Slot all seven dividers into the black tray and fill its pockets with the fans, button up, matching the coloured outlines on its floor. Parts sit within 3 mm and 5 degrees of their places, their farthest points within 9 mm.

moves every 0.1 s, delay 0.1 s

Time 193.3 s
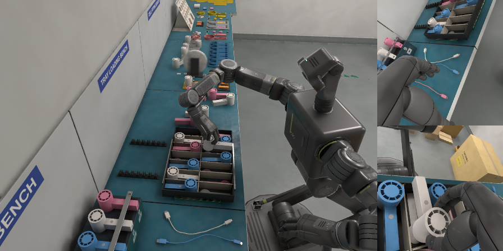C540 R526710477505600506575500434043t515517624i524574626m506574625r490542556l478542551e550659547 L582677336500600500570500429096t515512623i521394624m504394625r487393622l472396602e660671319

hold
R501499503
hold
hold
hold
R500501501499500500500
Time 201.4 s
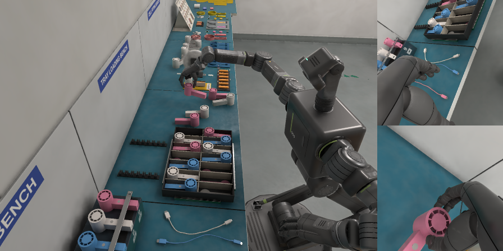C540 R500703578500600499401500514043t515517624i524574625m506575625r491541558l479540553e601664587 L582676337500600500570500429096t515512623i521394624m504394625r487393622l472396602e661670319

R492500433499494500500e481495495
R491499433498494500500e478492494
R491499431498494500500t503527494r500501499l500501499
R492499433499494500500
R492499433499494500500
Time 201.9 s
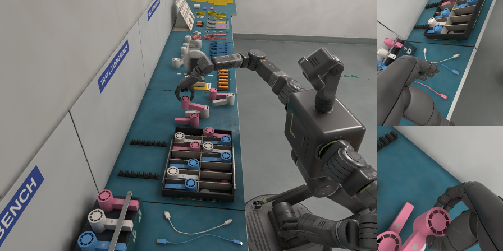C540 R496703544500600497400500503043t516517624i524574625m506575625r490542556l478542551e589661582 L582676337500600500570500429096t515512623i521394624m504394625r487393622l472396602e660671319

R492499432499494500500e464489481
R491499432498494500500e462488477
R492499433498494500500e463490475
R492499433499494500500e462490471
R492499433499494500500e461491466
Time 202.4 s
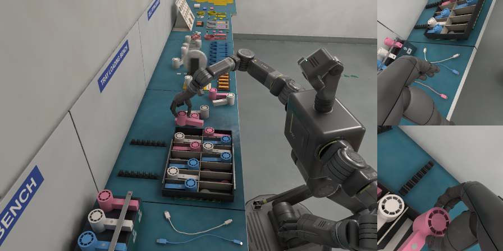C540 R492703509501600496400501493043t516517624i524574625m506575625r490542556l478542551e571656571 L582676336500600500570500429096t515512623i521394624m504394625r487393622l472396602e660671319

R492499433499494500500e462493463
R492499434498494500500e465494461
R492500435499494500500e467494458
R493504439499495501500e471498459
R495511448499496501500e476503463
